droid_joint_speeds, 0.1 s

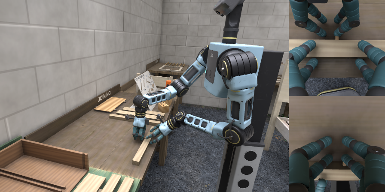R joints 33 6 -54 70 29 -87 145, 457 -32 802, 1 0 -100, -15 -99 0, 15, tips 19 -16 131, 19 16 131, -19 16 131, -19 -15 131. L joints -15 0 -47 95 -48 -49 143, 383 -36 812, 74 -13 -66, -17 -99 0, 69, tips 19 43 131, 19 -43 131, -19 -43 131, -19 43 130. Torso joints 795. Base. Camera 334 948 1376, 10 -95 -31, -99 -12 4

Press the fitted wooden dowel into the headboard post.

[0.04, -0.03, 0.01, -0.08, 0.01, 0.02, -0.04, 0.86, 0.000, 0.000, 0.000, 0.000, 0.000, 0.000, 0.000, 0.000, 0.000, 0.000, 0.000, 0.000, -0.03, 0.02, -0.01, 0.03, -0.02, 0.00, 0.01, 0.38, 0.000, 0.000, 0.000, 0.000, 0.000, 0.000, 0.000, 0.000, 0.000, 0.000, 0.005, 0.010, -0.001, 0.000, 0.000, 0.00]
